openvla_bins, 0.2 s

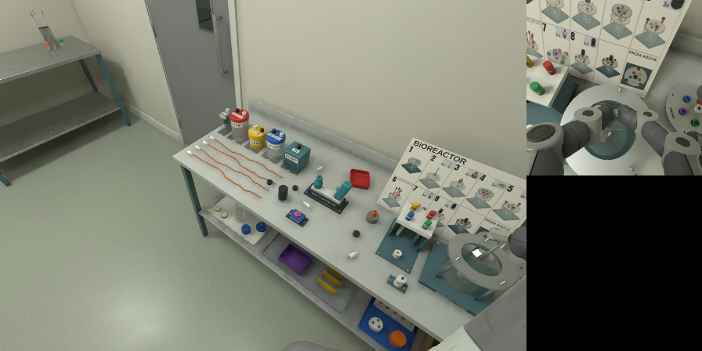R 660 169 693, 31 7 95, 91 26 -32, 0, tips 0 -12 174, 30 96 176, 0 12 177, -30 96 176. Base. Camera 878, 0 -70 -72

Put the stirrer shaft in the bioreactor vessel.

128 145 146 128 129 129 0 128 128 128 128 128 128 128 128 128 128 128 128 128 128 128
